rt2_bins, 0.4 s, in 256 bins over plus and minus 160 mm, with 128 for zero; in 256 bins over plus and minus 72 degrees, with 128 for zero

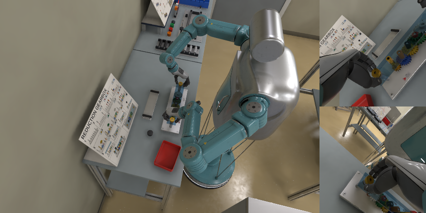R 367 -143 104, 0 1 -100, -100 1 0, 31, tips 15 24 125, 21 70 125, 4 70 125. L 366 138 103, -1 0 -100, -98 21 1, 32, tips 15 -23 125, 21 -70 125, 4 -70 125. Base. Camera 341 798 1180, 9 -56 -82, -97 -23 5

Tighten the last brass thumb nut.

0 129 128 128 127 128 183 173 128 128 128 128 128 128 128 128 128 128 128 128 128 128 183 170 128 128 128 128 128 128 128 128 128 128 128 128
